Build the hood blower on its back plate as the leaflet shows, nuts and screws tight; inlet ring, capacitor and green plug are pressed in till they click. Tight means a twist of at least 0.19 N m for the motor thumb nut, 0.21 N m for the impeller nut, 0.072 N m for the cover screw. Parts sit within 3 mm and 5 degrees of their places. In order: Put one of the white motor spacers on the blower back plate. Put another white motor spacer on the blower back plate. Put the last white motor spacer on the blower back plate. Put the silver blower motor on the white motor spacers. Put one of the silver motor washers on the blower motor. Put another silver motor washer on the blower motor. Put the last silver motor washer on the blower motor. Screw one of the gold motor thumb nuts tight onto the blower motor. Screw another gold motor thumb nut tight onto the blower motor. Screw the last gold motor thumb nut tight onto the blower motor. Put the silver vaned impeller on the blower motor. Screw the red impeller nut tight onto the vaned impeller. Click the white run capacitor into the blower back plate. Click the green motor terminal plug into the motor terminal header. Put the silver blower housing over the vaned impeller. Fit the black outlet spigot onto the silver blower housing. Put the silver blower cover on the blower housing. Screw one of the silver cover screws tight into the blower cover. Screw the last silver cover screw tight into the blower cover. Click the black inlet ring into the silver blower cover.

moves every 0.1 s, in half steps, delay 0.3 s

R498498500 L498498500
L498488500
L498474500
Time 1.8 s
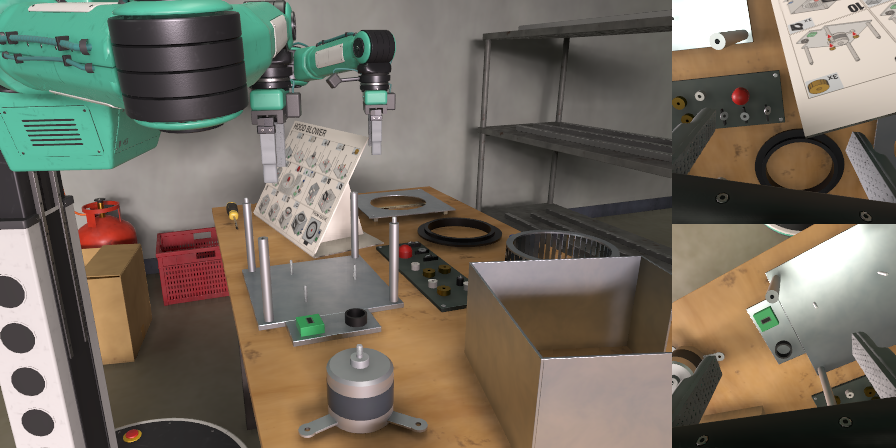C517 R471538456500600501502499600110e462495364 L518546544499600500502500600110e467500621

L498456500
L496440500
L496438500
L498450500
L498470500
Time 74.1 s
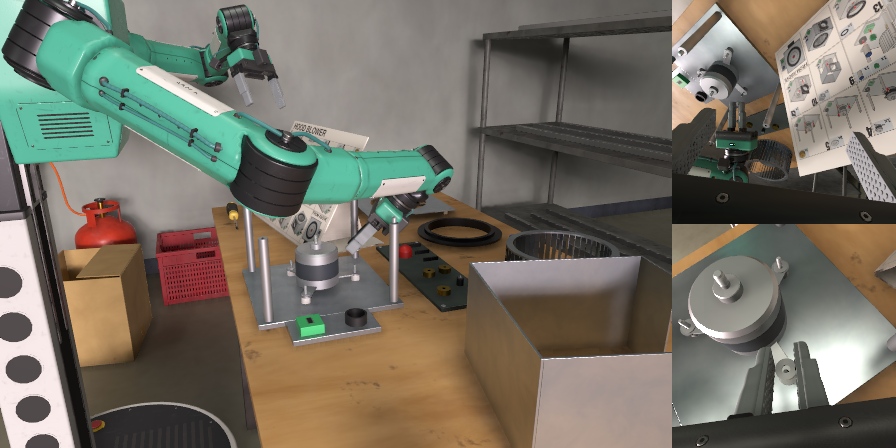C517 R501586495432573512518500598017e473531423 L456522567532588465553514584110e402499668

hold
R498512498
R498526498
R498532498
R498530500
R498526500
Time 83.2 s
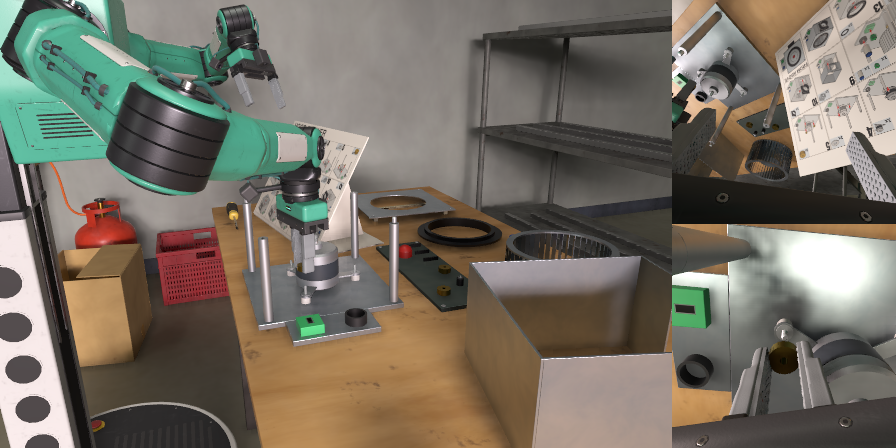C517 R479586471500600500450500586022e452512383 L456522567532588465553514584110e402499667

R498528500
R500528502500500498500
R500526502
R498522500
R498518500
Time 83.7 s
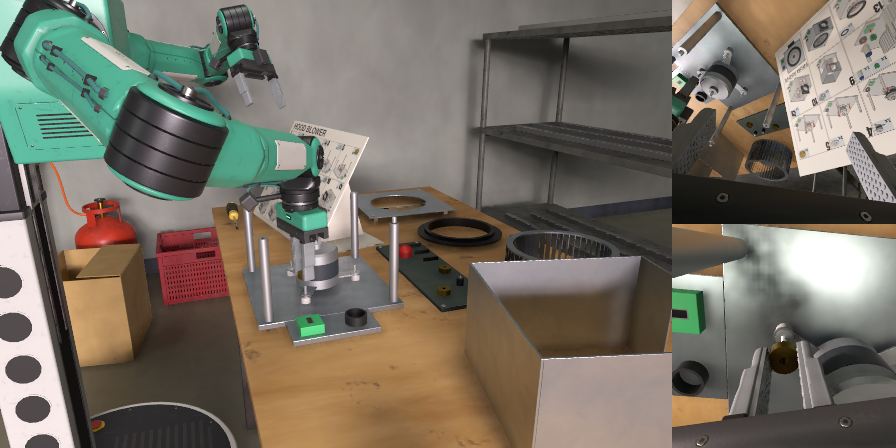C517 R479590471501600501450500586022e451514383 L456522567532588465553514584110e402499667

R498516500
R498510500
hold
hold
hold
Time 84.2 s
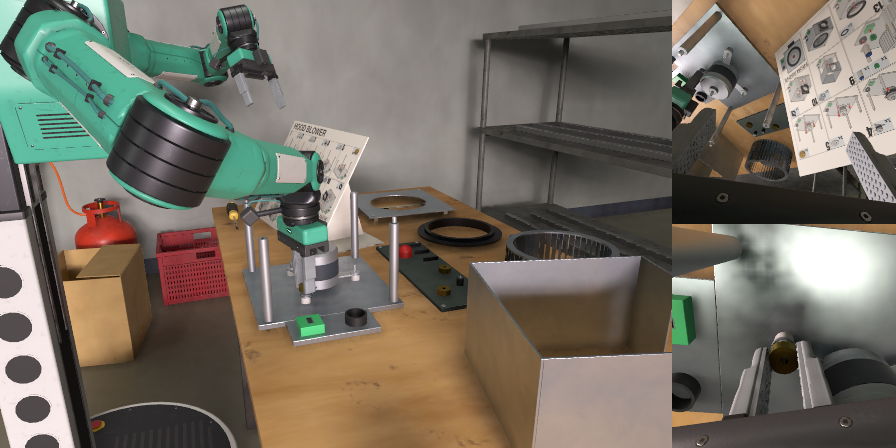C517 R479596471501600501450500586022e451516384 L456522567532588465553514584110e402499667

R498502502500506500500
R498502502502544500500
R498502502502586498500
R498502502502606498500
R498502502502610500500
R498502502502610500500
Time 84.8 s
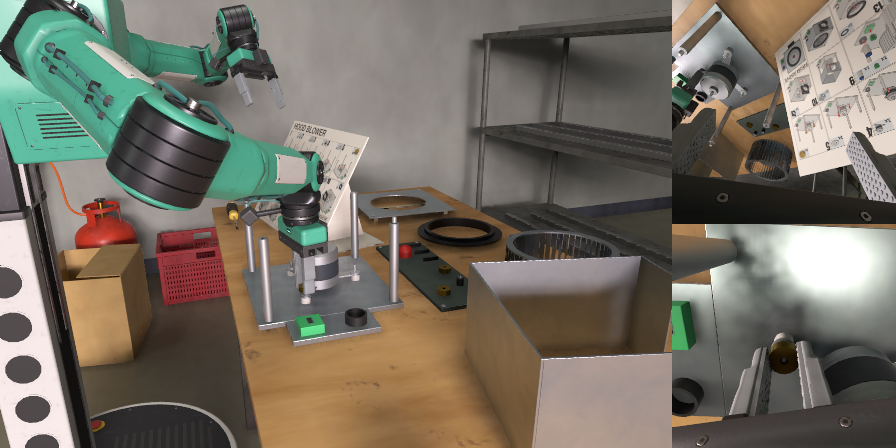C517 R479596471501600501461500592022e451517384 L456522567532588465553514584110e402499667

R498500502504610498500e494512502
R500500502504612498500
R500500502504612498500
R500500502504610498500
R500500502504610498500
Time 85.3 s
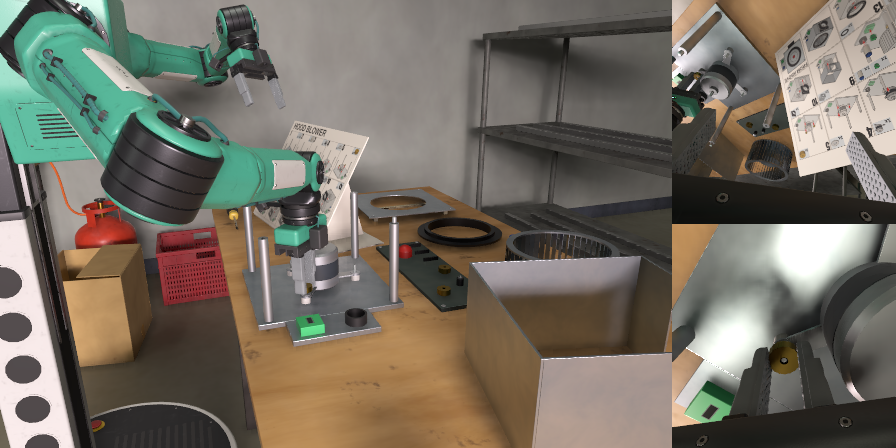C517 R479596471501600500554499584022e449521384 L456522567532588465553514584110e402499667

R498500502502610498500
R498500502502612498500
R498500502502612498500
R498500502502612498500
R498500502502610498500e494514504
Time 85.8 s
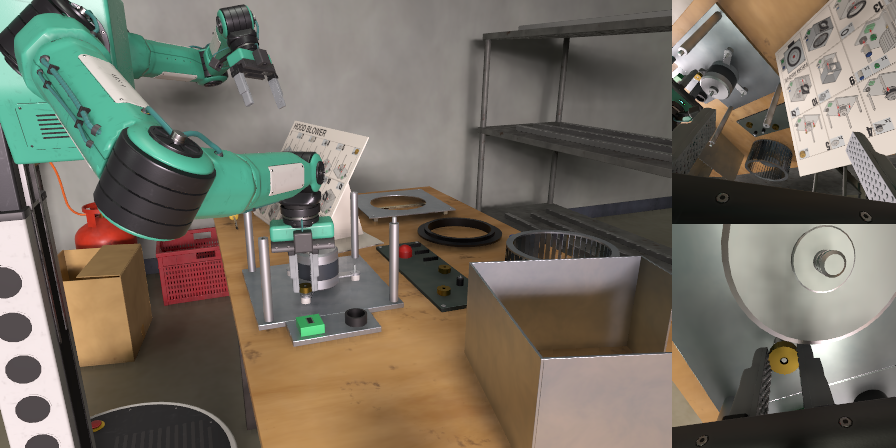C517 R480596471501600500600499500022e446525385 L456522567532588465553514584110e402499667

R498500502502610498500
R498500502502610498500
R498500502502612498500
R498500502504612498500
R498500502504610498500
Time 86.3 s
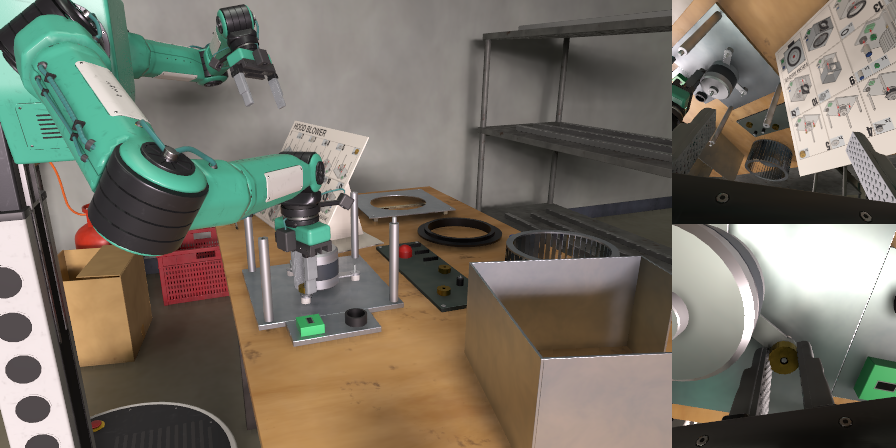C517 R480596471501600500553500416022e444529385 L456522567532588465553514584110e402499667

R498500502502610500500
R498500502502610500500
R498500502504610500500
R498500502504610498500
R498500502502610498500
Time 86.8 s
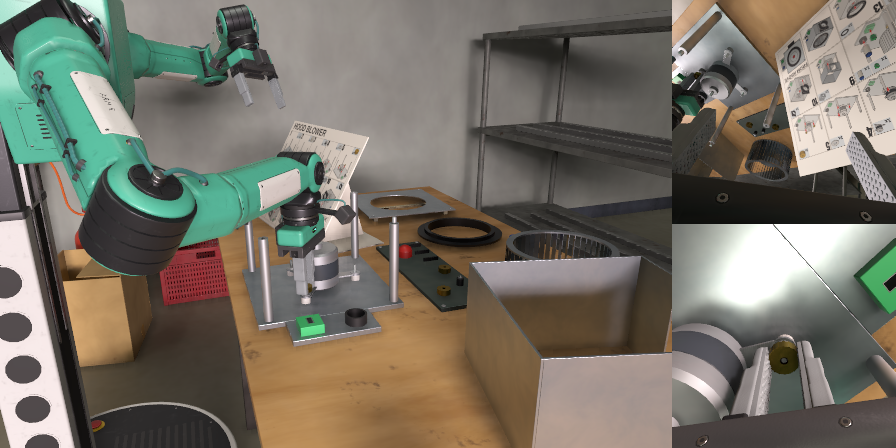C517 R480596471502600500457501410022e440535386 L456522567532588465553514584110e402499667

R498500502502602500500e485526511
R498500502502566500500
R498500502502526498500
hold
hold
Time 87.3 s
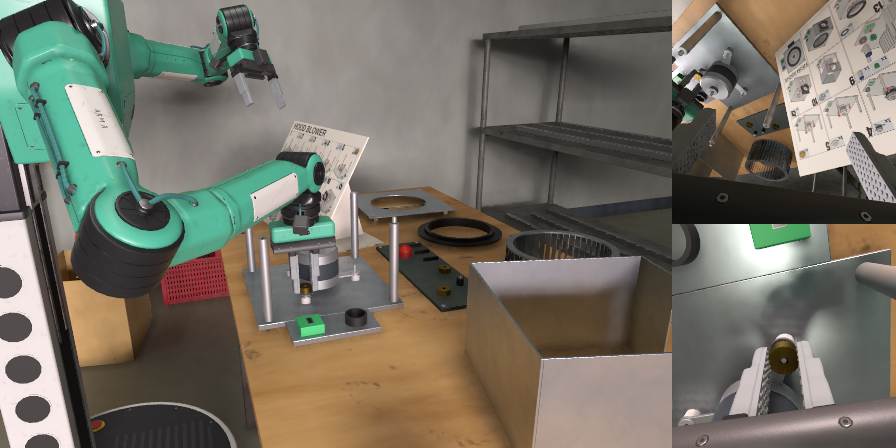C517 R480596470501600500401501485022e435542388 L456522567532588465553514584110e402499667

R498500502500500500510
R498500502500500500509
hold
hold
R498498500500492500500
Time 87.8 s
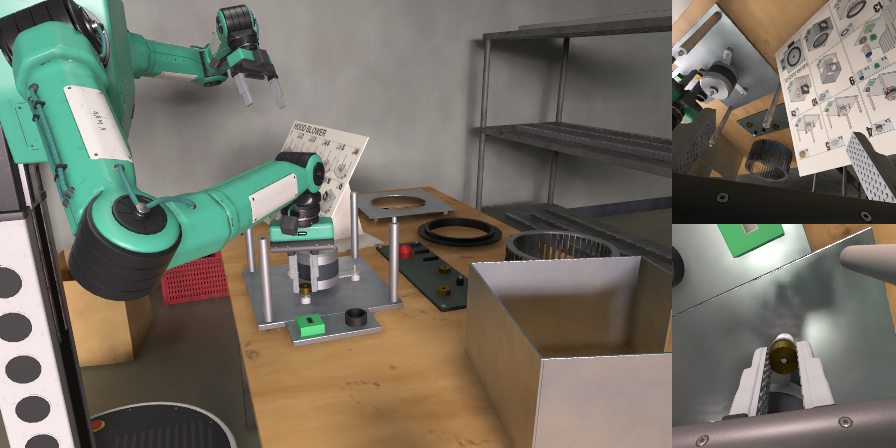C517 R480596470501600500400501497022e435543388 L456522567532588465553514584110e402499667

R498498500500456500500
R498498500500416500500
R500496500500394500500
R500498500498392500500
R498498500498392500500
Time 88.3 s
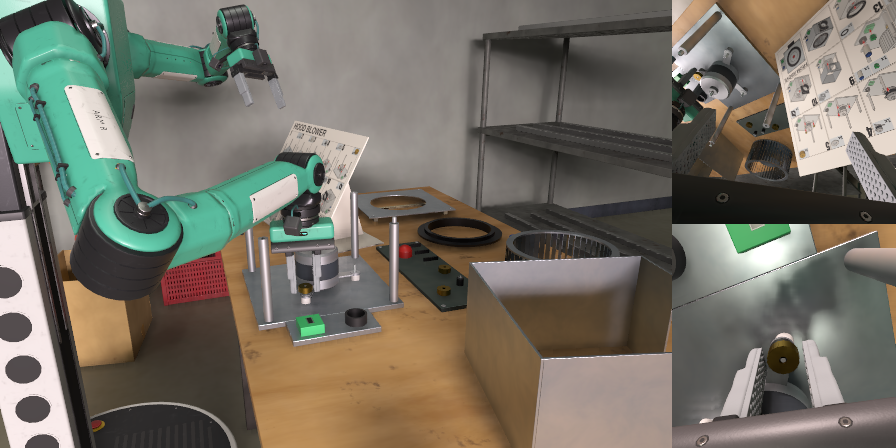C517 R479597471501600501401501484031e435542388 L456522567532588465553514584110e402499667

R498498500500390500500
R498498500500390500500
R498498500498390500500
R498498500498392500500
R498498500500392500500
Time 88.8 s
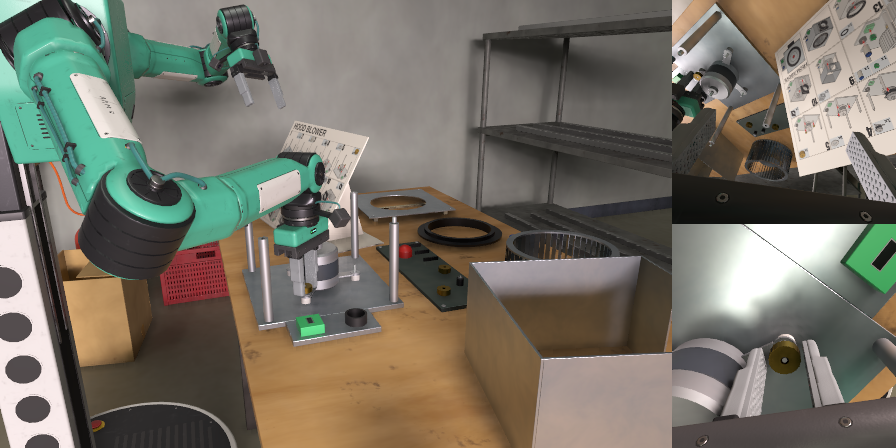C517 R480596471501600501458501409031e440535386 L456522567532588465553514584110e402499667

R498498500500392500500
R498498500498392500500
R498498500498390500500e518478499
R498498500500392500500
R498498500500392500500
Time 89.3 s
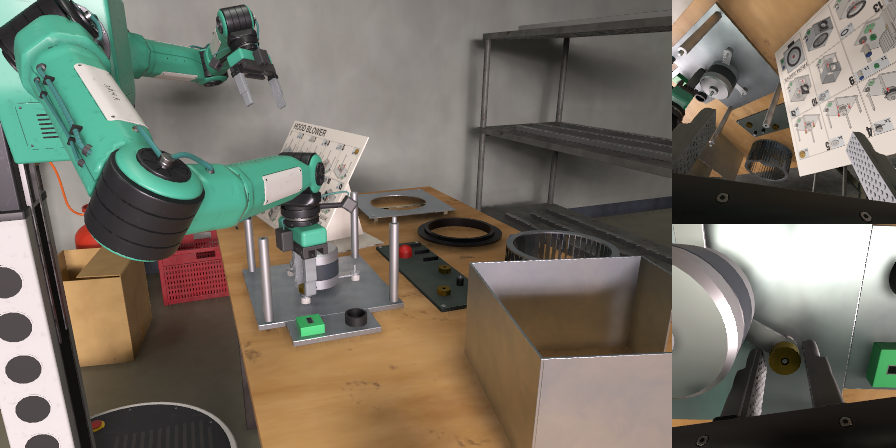C517 R480596471501600501553500415031e443529385 L456522567532588465553514584110e402499667

R498498502498392500500
R498498502498390500500
R498498500498390500500
R498498498498392500500
R498498500498392500500
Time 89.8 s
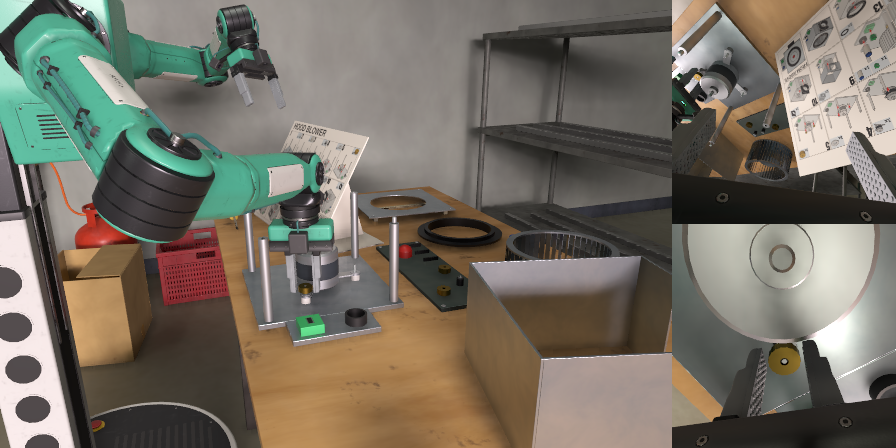C517 R479596471502600501600498499031e447524384 L456522567532588465553514584110e402499667

R498498500498392500500
R498498500498392500500
R498498500498392500500
R498498500498390502500e514482503
R498498500498390502500
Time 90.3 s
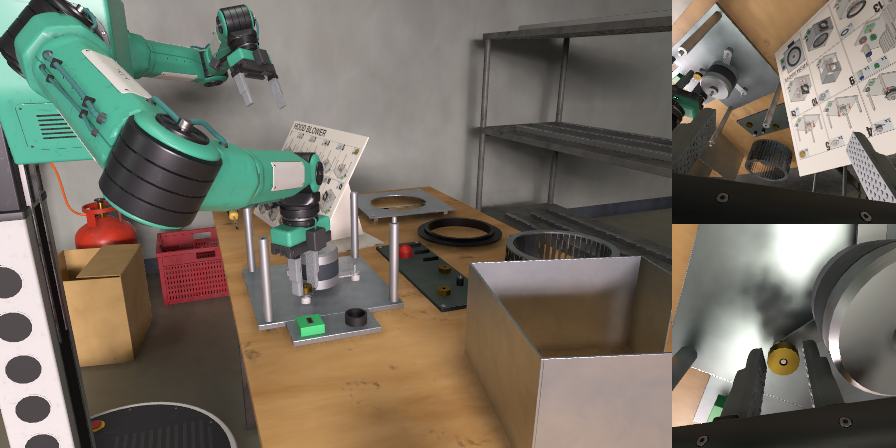C517 R479596471502600501555498583031e449521384 L456522567532588465553514584110e402499667

R500498500498398500500
R498500500500436500500
R498498500500476500500
hold
hold
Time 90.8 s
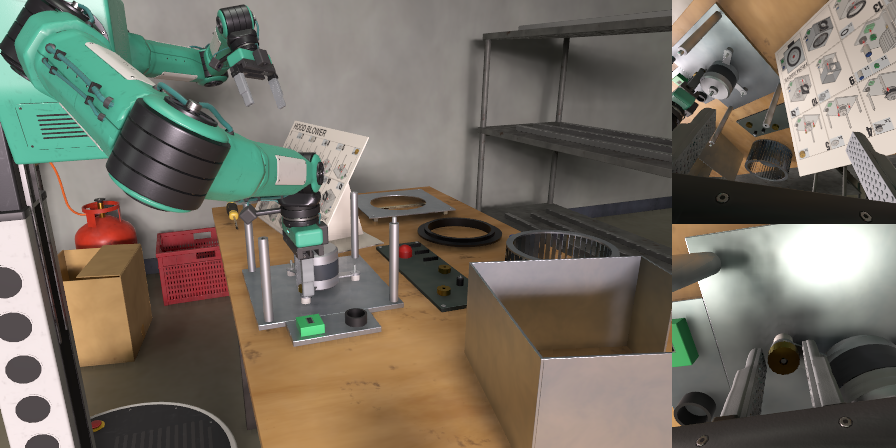C517 R479596471502600501462500592031e451517384 L456522567532588465553514584110e402499667

R498498502500500500492
hold
R498498500500500500492
hold
R498498500500508500492
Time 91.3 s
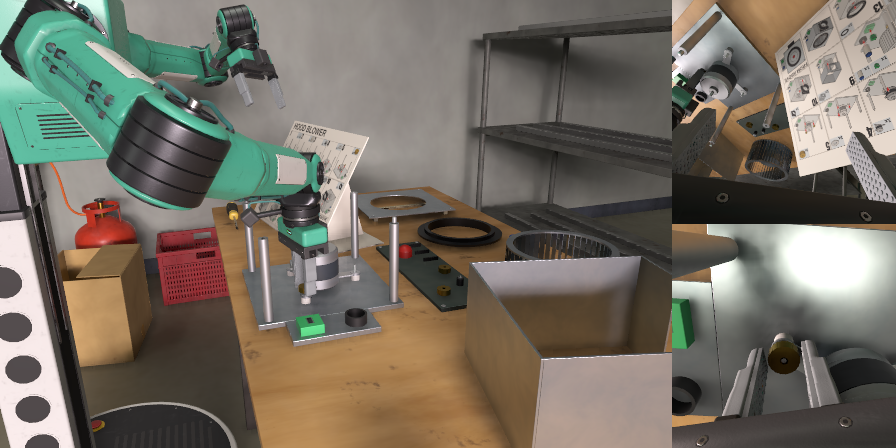C517 R479596471501600501452500588025e451516384 L456522567532588465553514584110e402499667

R498498500500546500500
R498498500502588500500
R498498502502610498500
R498498502502612498500
R498498502502612500500
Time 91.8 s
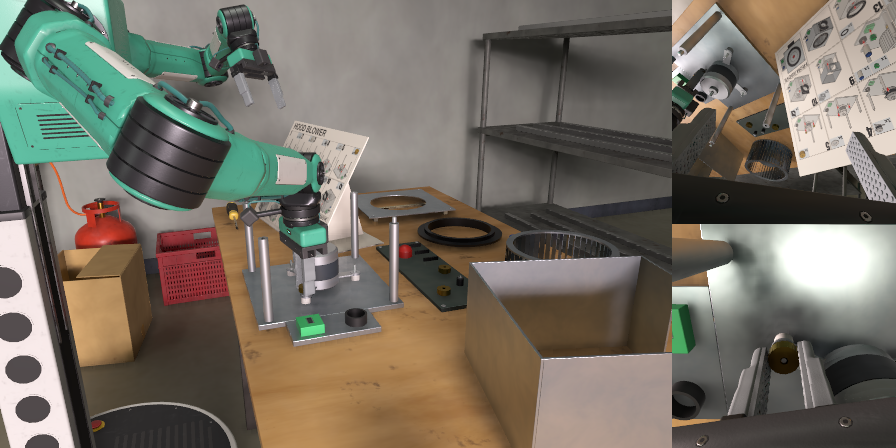C517 R479596471501600501464500593024e451517384 L456522567532588465553514584110e402499667

R498498502502612500500
R498498502504614498500e494508500
R498498502504614498500
R498498502504612498500
R498498502502612498500
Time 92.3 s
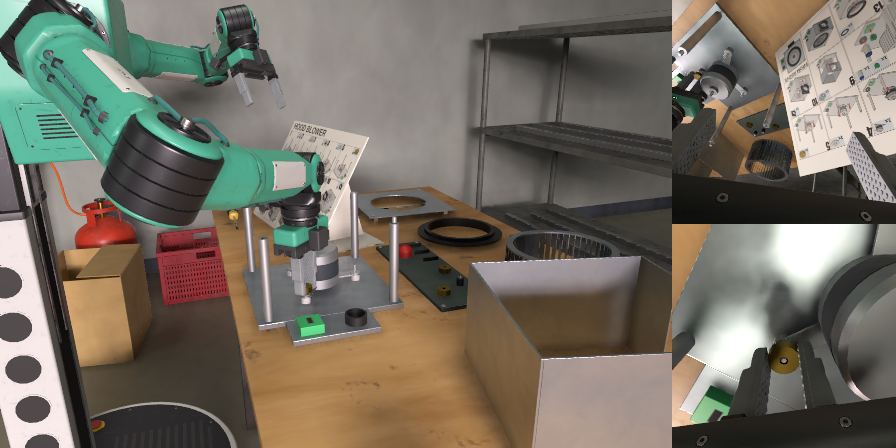C517 R480596471501600500560499580024e449521385 L456522567532588465553514584110e402499667

R498498502502612498500
R498498502502612498500
R498498502502614498500
R498498502502614498500
R498498502502612498500
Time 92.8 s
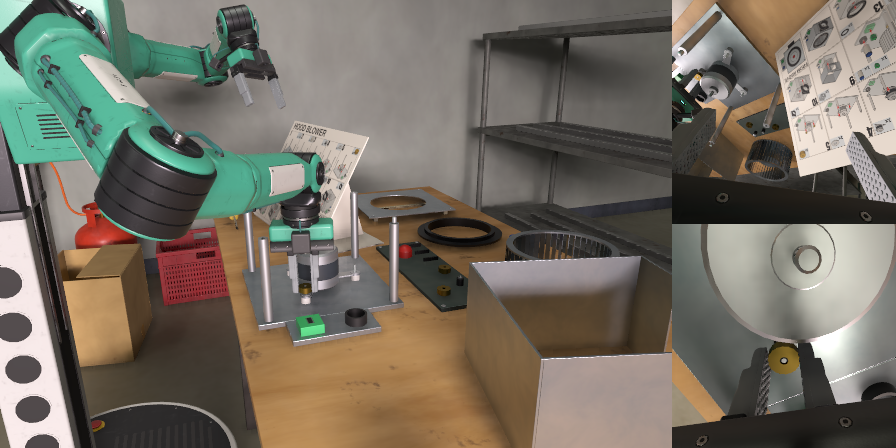C517 R480596471501600500599499489024e446525384 L456522567532588465553514584110e402499667

R498498502502612500500
R498498502502614500500
R498498502502614498500
R498498502502612498500e490518503
R498498502502612500500
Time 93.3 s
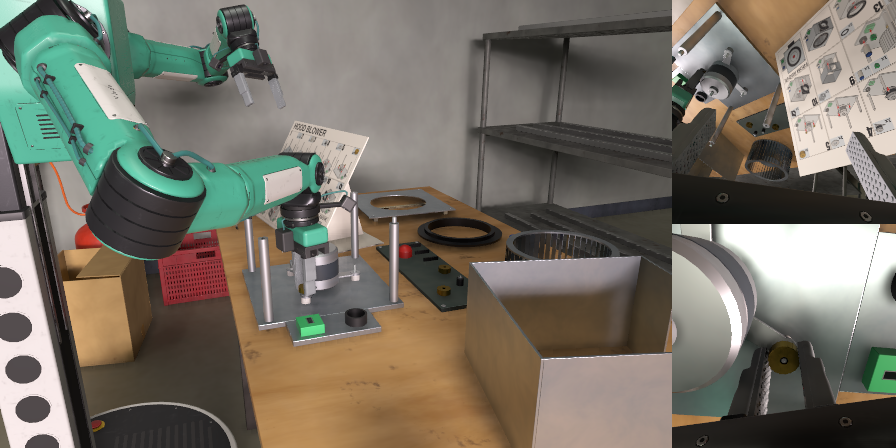C517 R480596471501600501541500409024e443530385 L456522567532588465553514584110e402499667

R498498502504612500500
R498498502504612498500
R498498502502612498500
R498498502502614500500
R498498502502614500500
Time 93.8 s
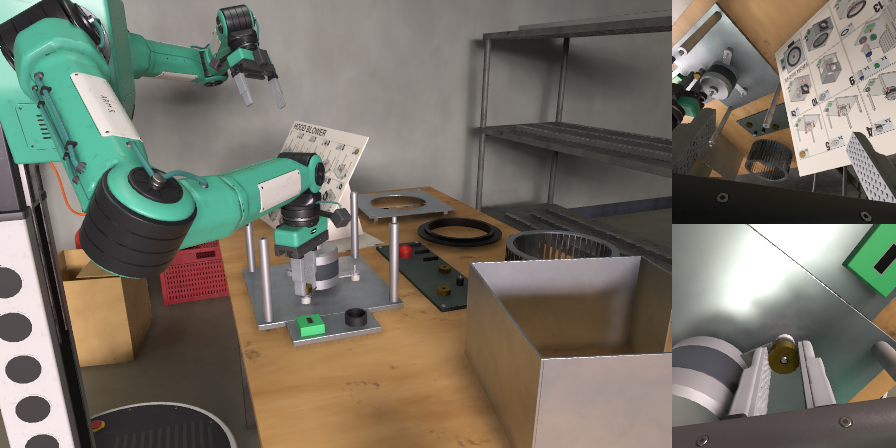C517 R480596471501600501443501418024e439535386 L456522567532588465553514584110e402499667

R498498502502606498500
R498498502502566498500
R498498502502526500500
hold
hold
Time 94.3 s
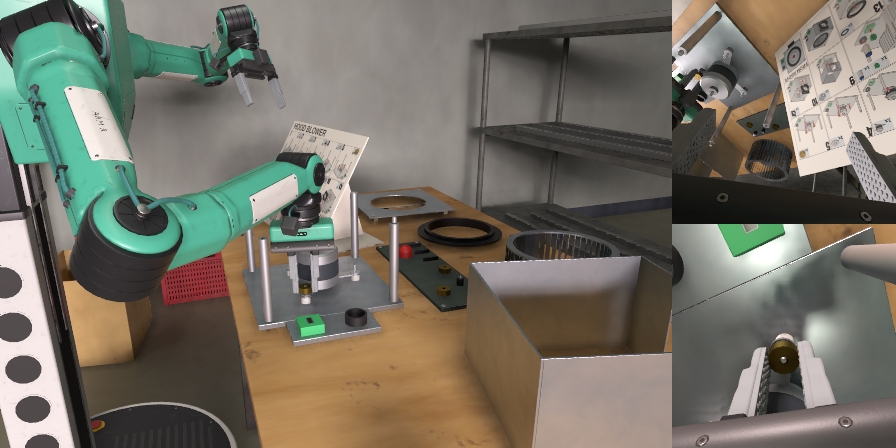C517 R480596471501600501400501505024e434543388 L456522567532588465553514584110e402499668

R498498502500498500510
R498498502500498500507
R498498500500492500500
R498498500500454500500
R498498500498412500500
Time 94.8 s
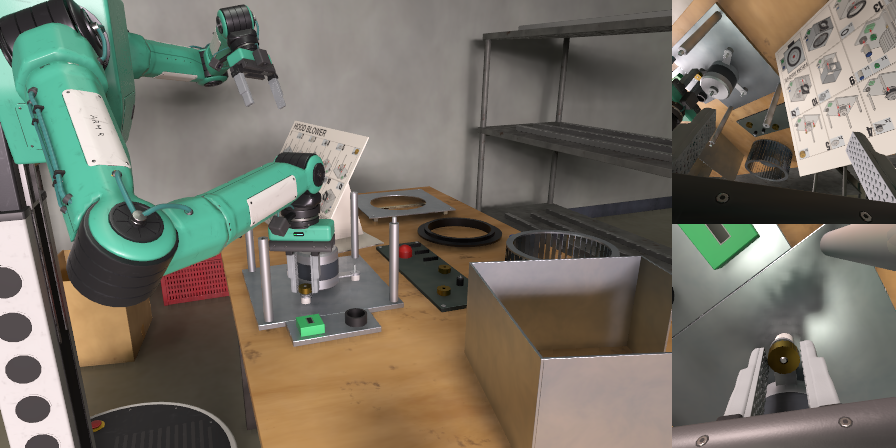C517 R480596471501600501401501517034e433545389 L456522567532588465553514584110e402499667

R498498500498392500500
R498498500498388500500
R498498498500388500500e521466489
R498498500500386500500
R498498500498388500500
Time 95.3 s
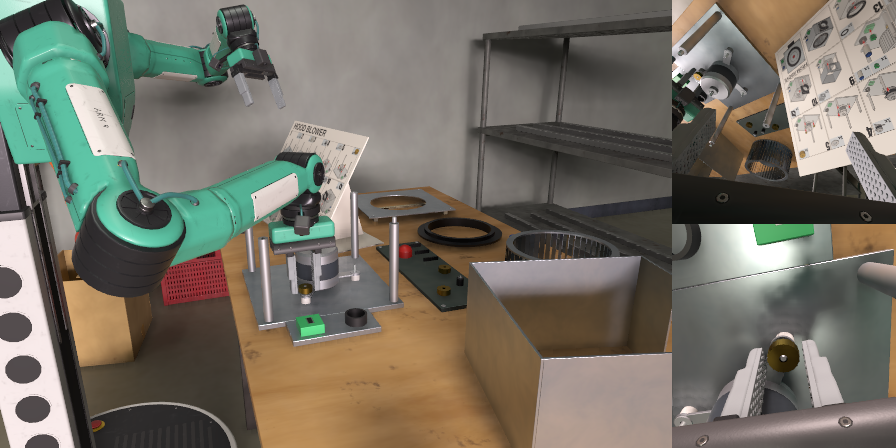C517 R479596471501600501406502465031e437540387 L456522567532588465553514584110e402499667

R498498500498386500500
R498498500500388500500
R498498500500388500500
R498498500498386500500
R500498500498386500500
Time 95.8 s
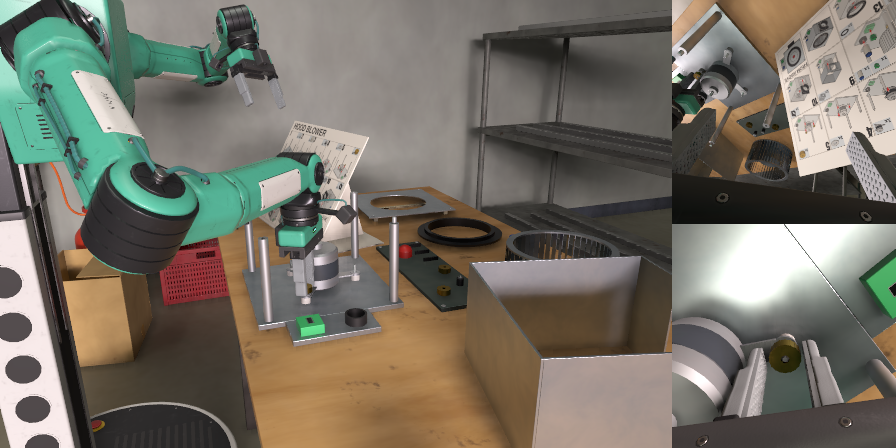C517 R480596471502600501493501400031e442532385 L456522567532588465553514584110e402499667

R500498500498388500500
R498498500498388500500
R498498500500388500500e514476499
R498498500500386500500
R498498500498388500500
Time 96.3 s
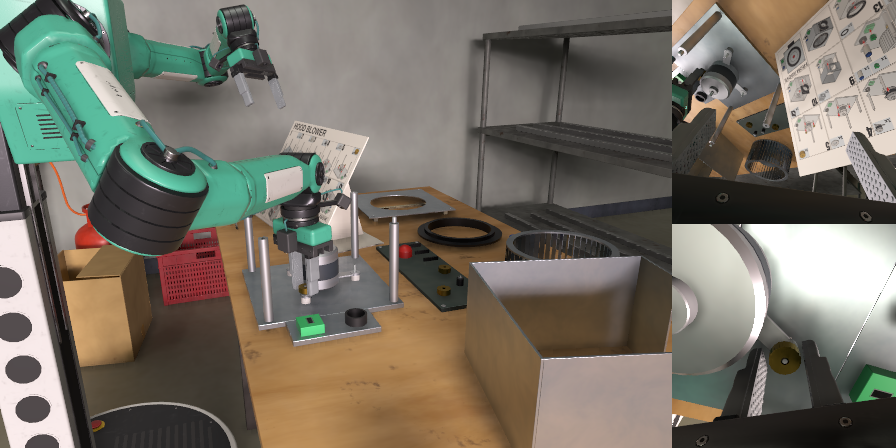C517 R480596471502600501575499434031e444528385 L456522567532588465553514584110e402499667

R498498500498388500500
R498498500498388500500
R498498500498386500500
R498498500498386500500
R498498500498388500500
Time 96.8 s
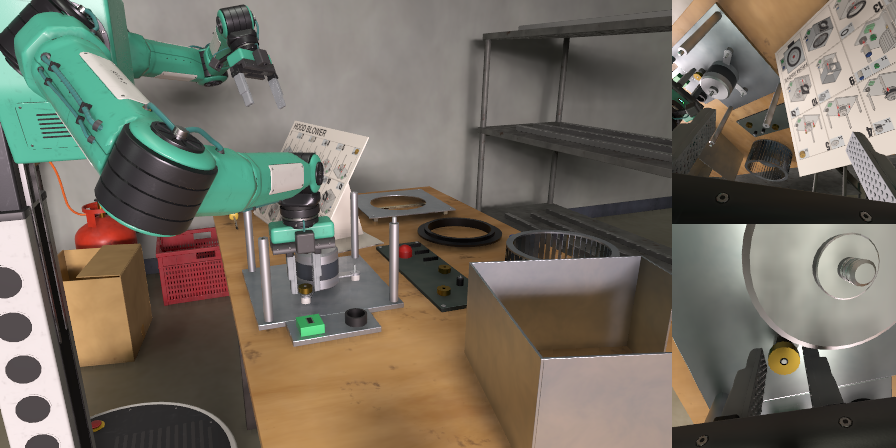C517 R479596471502600501595498531031e447523384 L456522567532588465553514584110e402499667

R498498500498388500500
R498498500498386502500
R498498500498386502500
R498498500498394500500e514482503
R498498500498434498500
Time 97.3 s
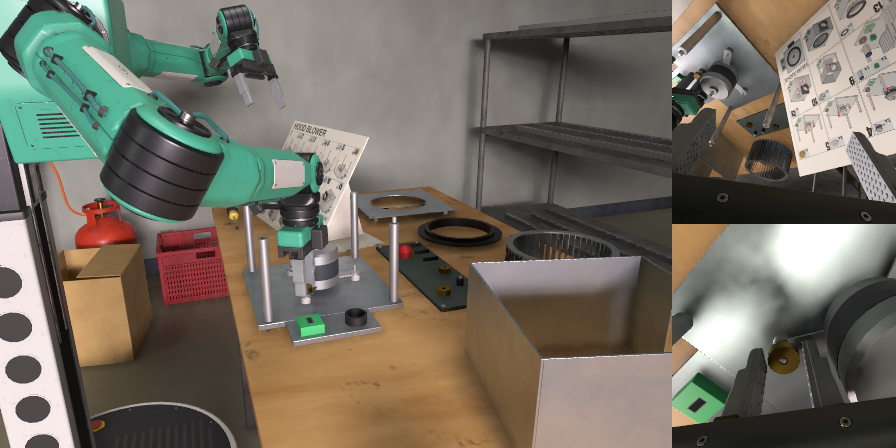C517 R479596471502600501523498597031e449519384 L456522567532588465553514584110e402499667

R498498502500476500500
R498498502
hold
R500498500500500500492
hold
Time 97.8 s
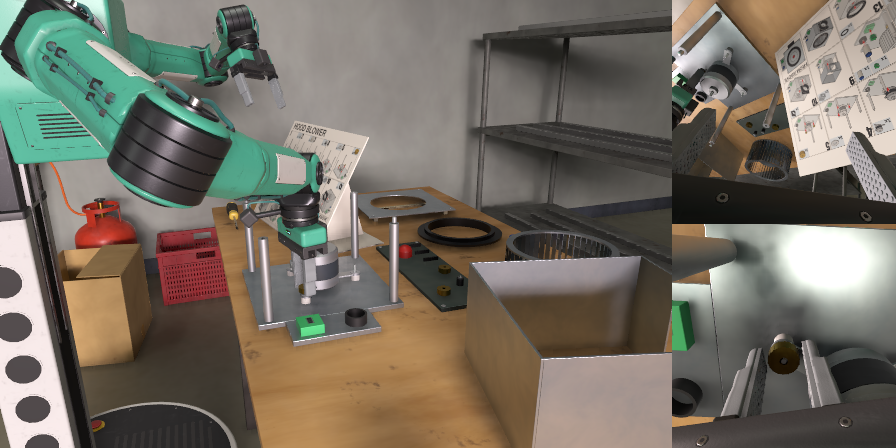C517 R479596471502600501453500588031e451516384 L456522567532588465553514584110e402499667

R500498500500500500492
hold
R500498500500508498492
R500498500500546498500
R500498500500588500500
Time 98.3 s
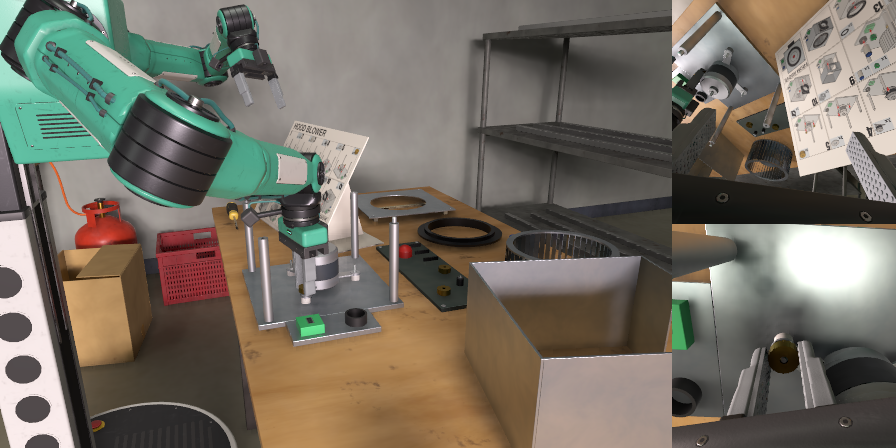C517 R480596471501600501453500588024e452516385 L456522567532588465553514584110e402499667

R500498500502608500500
R500498500502614498500
R500498500502614498500
R500498500502614498500
R500498500502614498500
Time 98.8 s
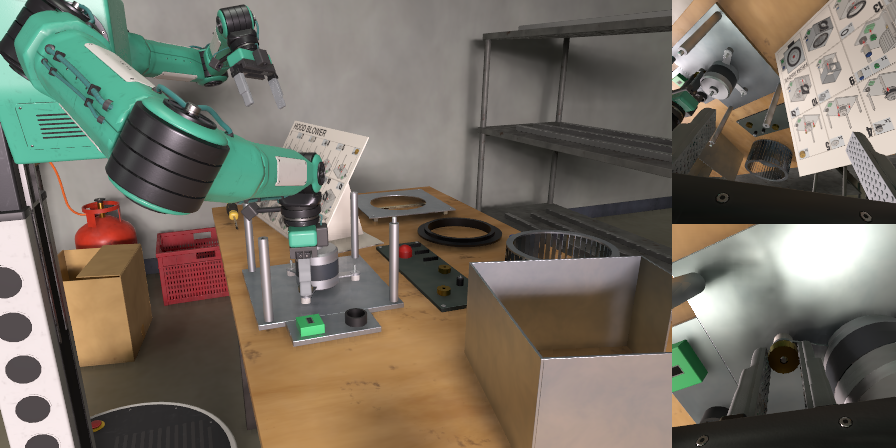C517 R480596471501600501503499600024e450518385 L456522567532588465553514584110e402499667

R500498500502614498500
R500498500502612498500
R500498500502614498500
R500498502502614498500e492514499
R500498502502614496500
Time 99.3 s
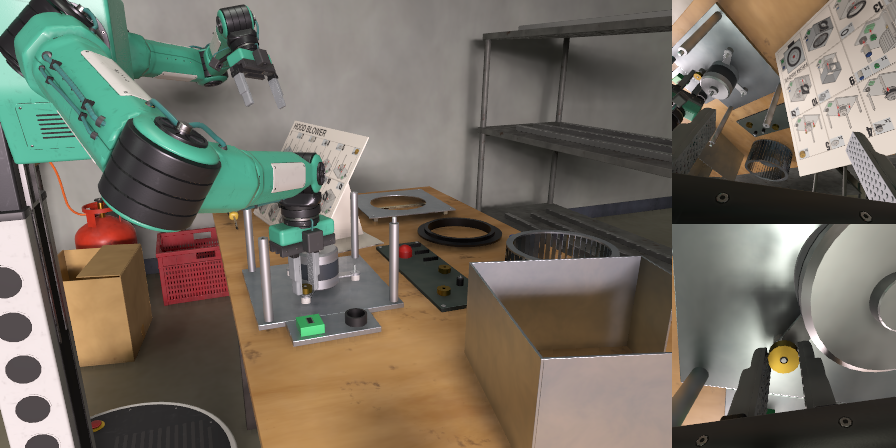C517 R480596471501600500588499548024e448522385 L456522567532588465553514584110e402499667

R500498502502612496500
R500498502502612498500
R500498500502612498500
R500498500502614498500
R500498500502614498500
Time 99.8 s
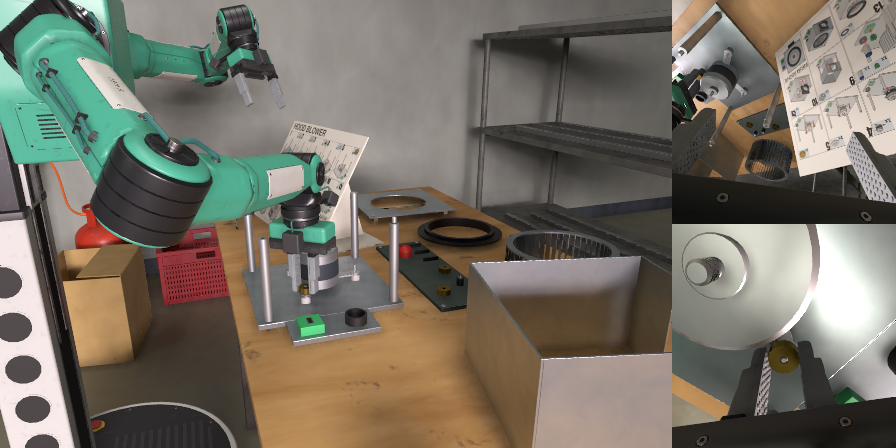C517 R479597471501600501586499449024e445527385 L456522567532588465553514584110e402499667

R500498500502614498500e492518505
R500498500502612498500
R500498500502612500500
R500498500502614500500
R500498500502614498500
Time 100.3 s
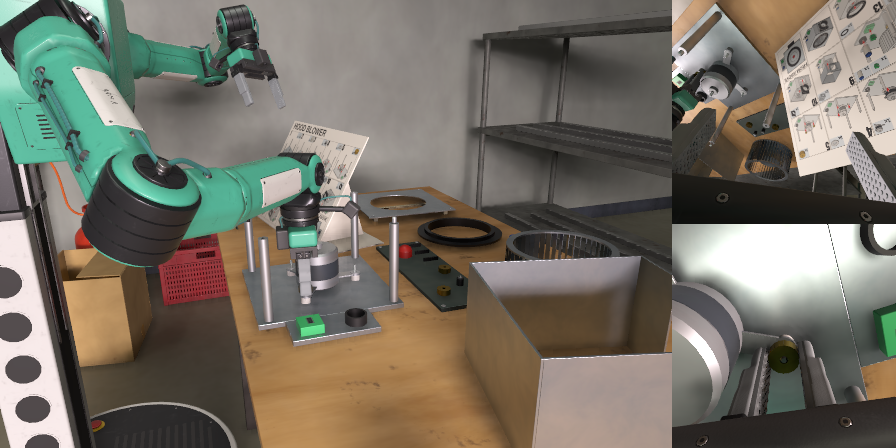C517 R479597471502600501500501400024e442532385 L456522567532588465553514584110e402499667

R500496500502612498500
R500496500502612498500
R500496502502612498500
R500496502502606498500
R500496502502566498500e491516507
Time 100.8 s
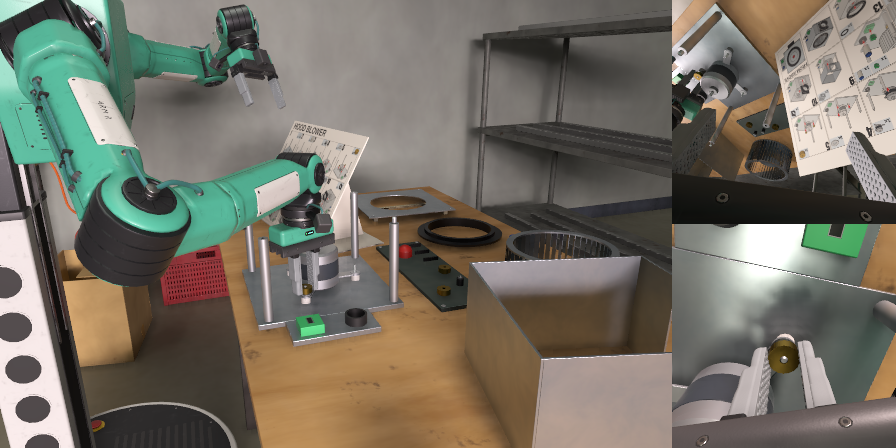C517 R480597471501600501414501449024e438538387 L456522567532588465553514584110e402499667

R500496500500524498500
R500496500500504500500
hold
hold
R500496500500500498510
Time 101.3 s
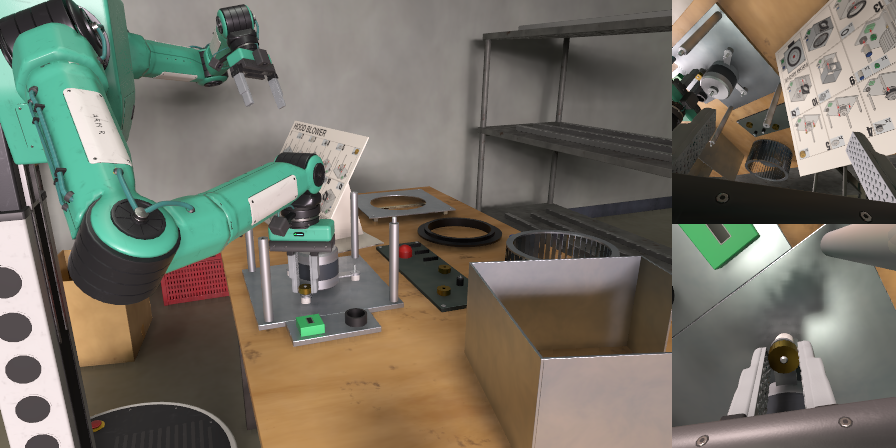C517 R480597471501600501402501517024e434544388 L456522567532588465553514584110e402499667

R500496500500500498507
R498498502
R496500502500498500500
R496500500500490500500
R496498500500454500500
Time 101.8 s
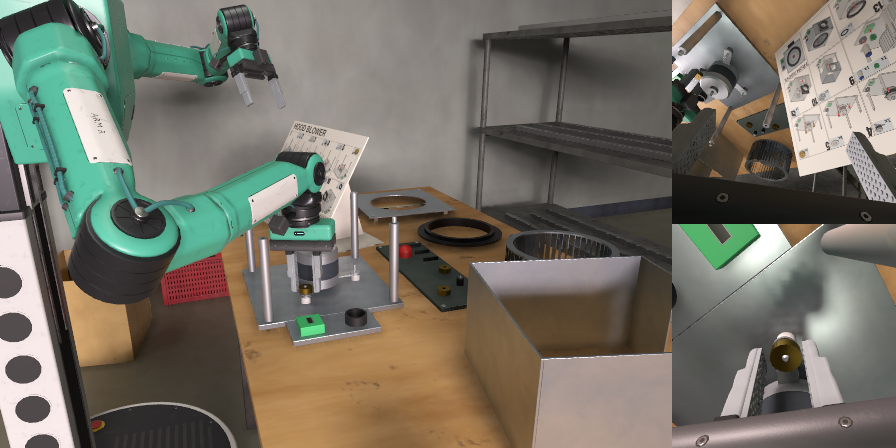C517 R480596471502600501402502518031e434544388 L456522567532588465553514584110e402499667

R498498500498412500500
R500498500498390500500
R498498498498388500500
R498498500498388500500
R498498500498388500500
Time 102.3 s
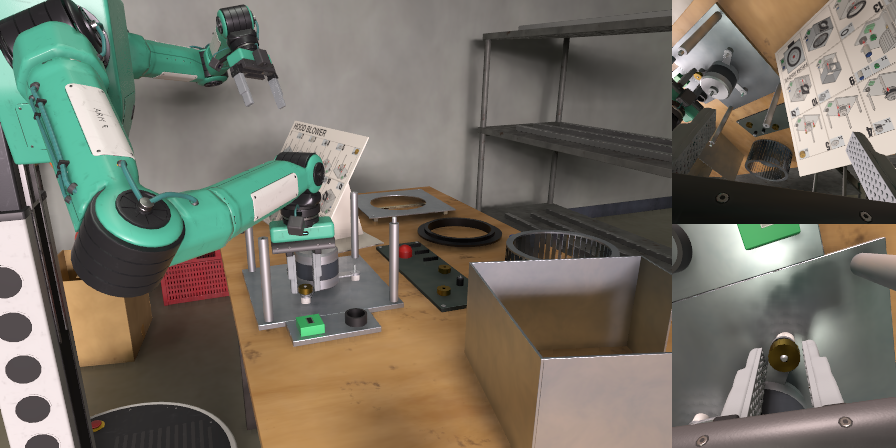C517 R480596471502600501403502475031e436541388 L456522567532588465553514584110e402499667

R498498500500388500500
R498498500500386500500
R498498500498386500500
R498498500498386500500e520474499
R498498500498388500500
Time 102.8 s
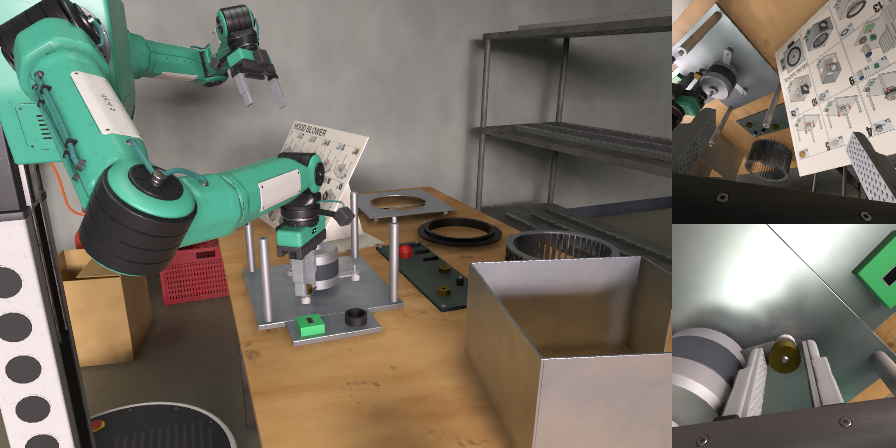C517 R480596471502600501471501404031e440534386 L456522567532588465553514584110e402499667

R500498500498388500500
R498498500498388500500
R498498500500388500500
R498498500500388500500
R498498500498386500500
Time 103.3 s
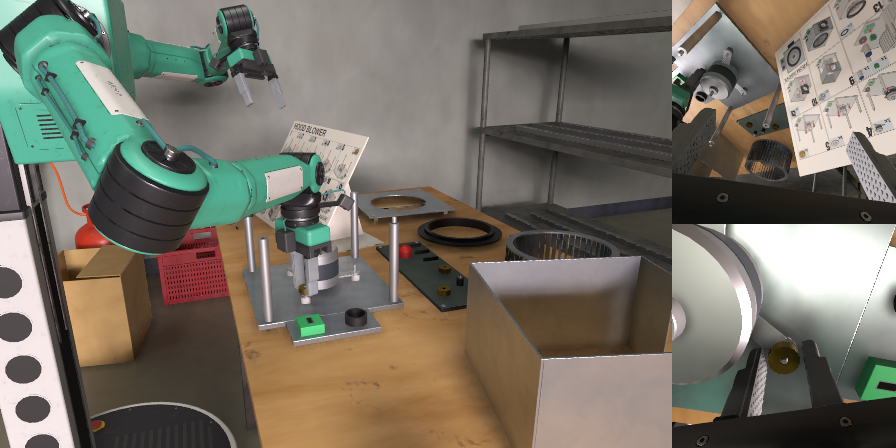C517 R480596471502600500568499427031e444528385 L456522567532588465553514584110e402499667

R498498500498386500500
R498498500498386500500
R498498500498386500500
R500498500498388500500
R498498500498388500500e514482503
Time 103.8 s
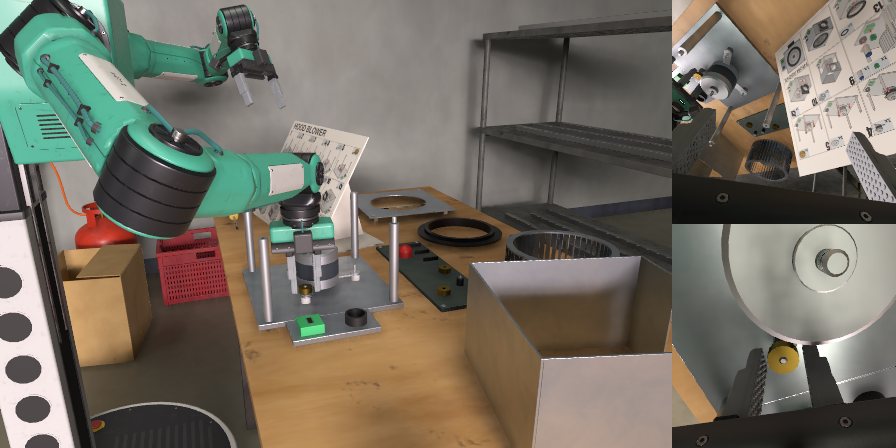C517 R480596471502600501598498521031e447524384 L456522567532588465553514584110e402499667

R498498500498386500500
R498498500498386500500
R498498500498386500500
R498498500498388500500
R498498502498396500500
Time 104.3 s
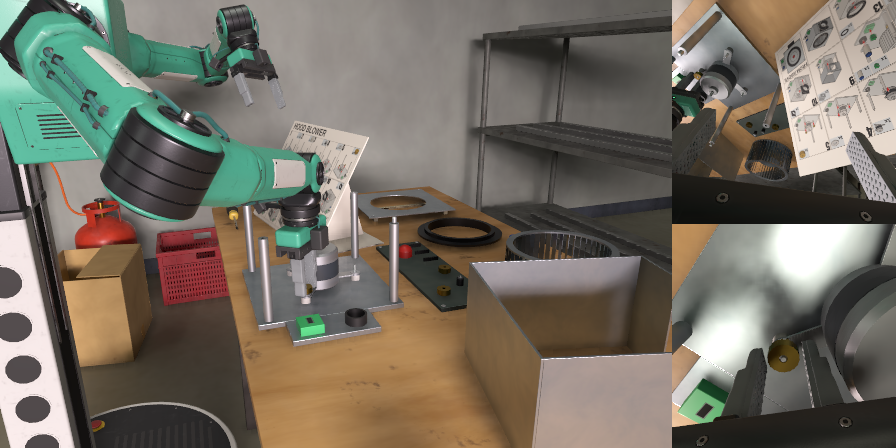C517 R480596471502600501532498595031e449519384 L456522567532588465553514584110e402499667

R498498500498434500500
R500498500498474500500
R498498500
R498498502500500500500
R498498500500500500492
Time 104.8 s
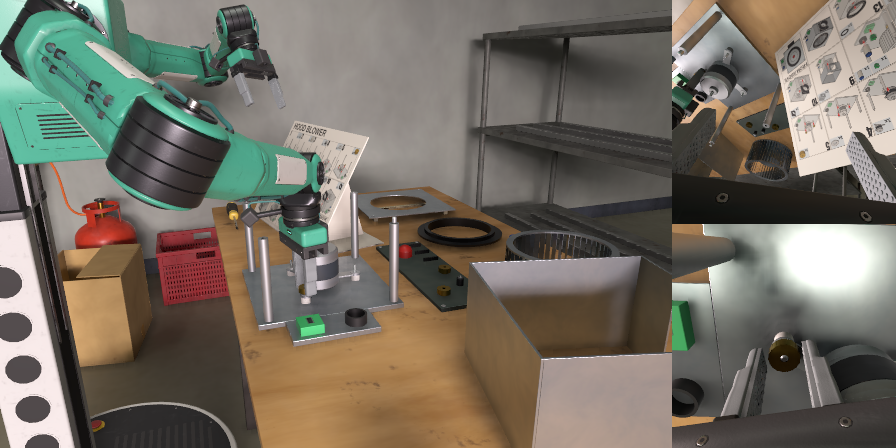C517 R480596471502600501453500589031e451516384 L456522567532588465553514584110e402499667

hold
hold
R498498500500500500492
hold
R498498500500500500492
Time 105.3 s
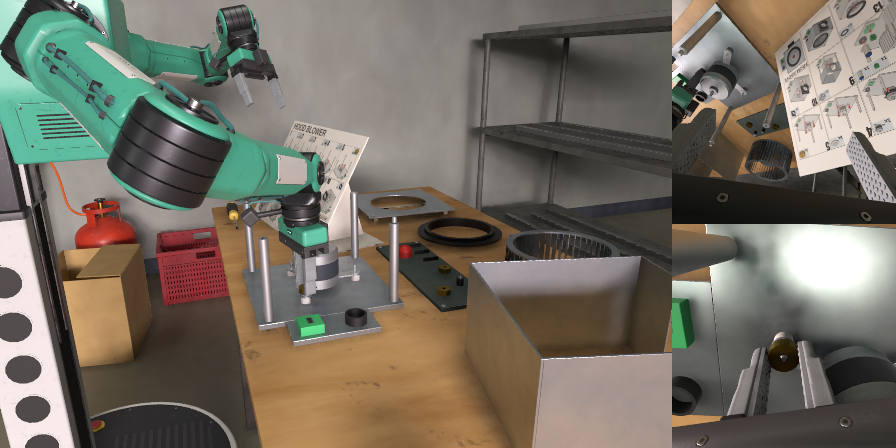C517 R480596471502600501453500588024e451517385 L456522567532588465553514584110e402499667

R498498500500508500500
R498498500502546500500
R498498500502588500500
R498498500502610500500e496510502
R498498500502612498500
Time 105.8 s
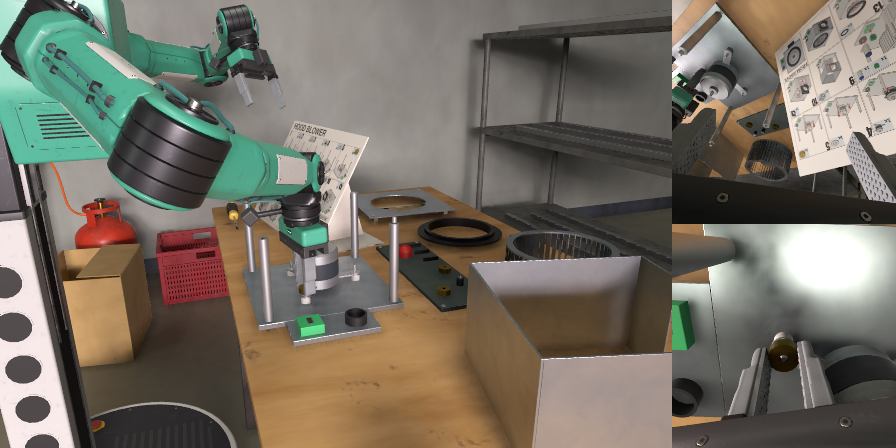C517 R480596471501600501458500591023e451517385 L456522567532588465553514584110e402499667

R498498500502612498500
R498498500502614500500
R498498500502614500500
R498498502502614498500
R498498502504612498500
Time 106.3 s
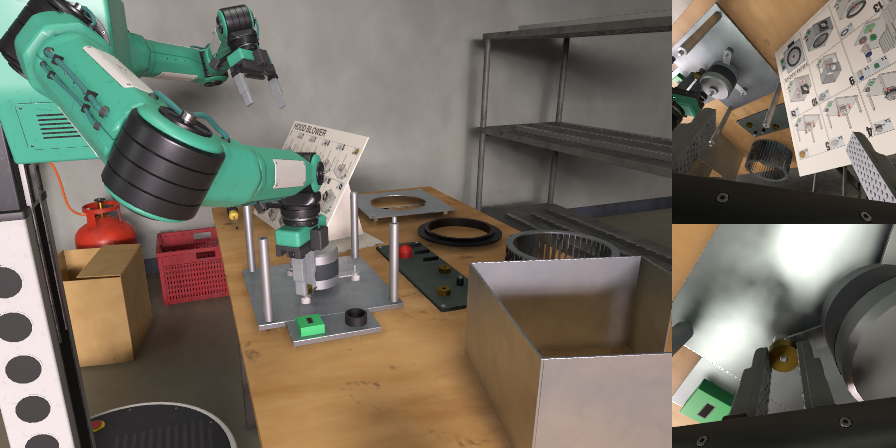C517 R480596471502600500552499585022e449519384 L456522567532588465553514584110e402499667

R500498502504612498500
R500498502502614498500e494512502
R500498502502614498500
R500498502502614498500
R500498502502612498500
